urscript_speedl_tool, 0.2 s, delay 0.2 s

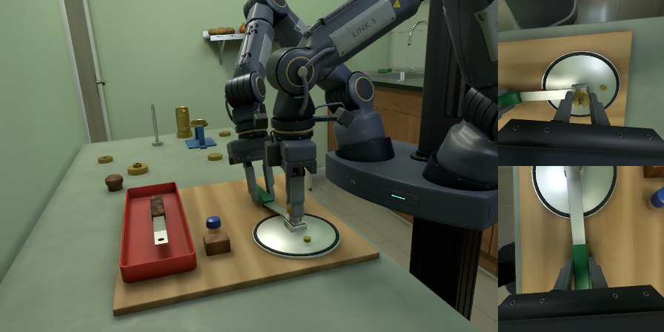R 11 303 745, 11 94 -32, -95 0 -32, 25. L 63 264 592, 0 100 0, 10 0 -99, 27. Base. Camera 332, -2 30 95, 100 6 0

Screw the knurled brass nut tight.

speedl(in_tool([0.000, 0.000, 0.000, 0.00, 0.00, 0.00]), a=5) # right
rq_move(255) # right
speedl(in_tool([0.000, 0.002, 0.001, 0.00, 0.00, 2.16]), a=5) # left
rq_move(254) # left
set_base([0.000, 0.000, 0.00])
